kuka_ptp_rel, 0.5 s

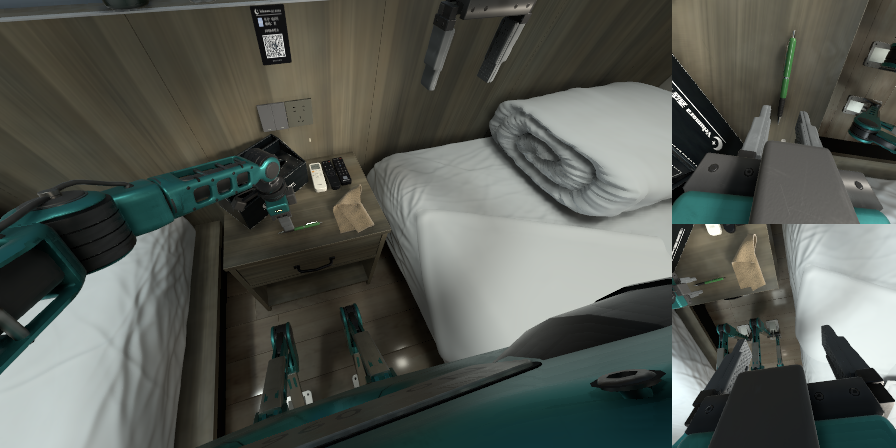R joints 126 58 -110 97 -70 99 -143, 441 -312 437, 0 0 -100, 0 -100 0, 94. L joints 66 6 -94 52 78 -67 -40, 517 18 61, 0 -9 -100, -100 -1 1, 35. Torso joints 29. Camera 110 -19 592, 55 -15 -82, -26 -96 0

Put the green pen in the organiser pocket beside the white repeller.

L: PTP_REL {A1 -2.22, A2 -1.86, A3 0.03, A4 -4.65, A5 -0.53, A6 2.02, A7 -2.01}
L: GRIP(33.5)
